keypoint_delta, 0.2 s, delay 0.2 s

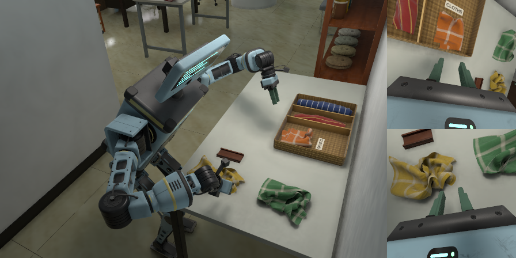R 61 948 863, 34 79 51, 86 -5 -50, 32. L 347 843 1320, 25 88 -39, -45 -25 -86, 37. Base. Camera 1825, -4 60 80, 100 7 0

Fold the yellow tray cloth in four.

R529521537483510492492512489 L500500500 B500500500
